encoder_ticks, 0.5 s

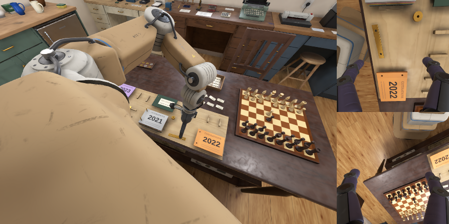R joints 131 37 -104 120 -84 33 81, 325 -248 351, 0 0 -100, 0 100 0, 126, tips 0 -74 146, 0 74 147. L joints 89 31 -112 119 -71 -12 26, 300 224 98, 0 1 -100, 87 50 0, 118, tips 0 67 146, 0 -67 147. Torso joints 538. Base. Head 52 56. Camera 63 56 635, 34 44 -83, 79 -62 0
3542,2464,868,3411,1094,2427,2972,126,0,-74,146,0,74,147,3066,2400,773,3404,1242,1912,2349,118,0,67,146,0,-67,147,538,0,0,2048,2640,2686

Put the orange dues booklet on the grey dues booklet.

3542,2464,868,3411,1094,2428,2972,126,0,-74,146,0,74,147,3047,2155,817,3100,1234,2002,2313,118,0,68,145,0,-67,146,538,0,0,2048,2639,2686
